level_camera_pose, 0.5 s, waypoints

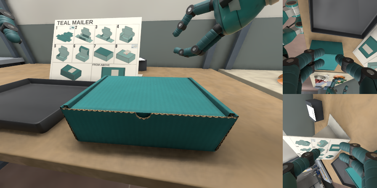R 110 -7 309, -57 49 66, 14 85 -51, 36, tips 0 -27 145, 12 26 147, -12 25 146. L -265 -15 205, 56 83 1, 0 -2 100, 20, tips 0 19 146, 12 -18 146, -12 -18 147. Base. Head 0 28. Camera 964, 0 47 88, 100 0 0
R527498327443549566514585449036t500500500i500500500m500500500 L434496301556583501500498600020t500500500i500500500m500500500 B500500500 E500500

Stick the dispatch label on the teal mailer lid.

R515509373443549566515585449036t500501501i500500501m500500501
